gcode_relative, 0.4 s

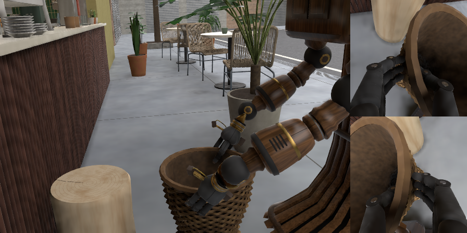R 353 -270 427, 61 17 -77, -19 -92 -35, 21, tips 0 -19 143, 23 16 145, 0 20 146, -23 19 145. L 480 10 428, 32 -61 -72, -60 -72 34, 23, tips 0 22 143, 23 -17 145, 0 -18 145, -23 -17 145. Camera 641 877 988, -11 -95 -30, -99 13 -5

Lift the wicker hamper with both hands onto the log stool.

T1 G91 G1 X16.7 Y5.2 Z36.0 A0.0 B0.0 C0.0 S6.2
T2 G91 G1 X16.4 Y5.7 Z36.5 A0.0 B0.0 C0.0 S7.8
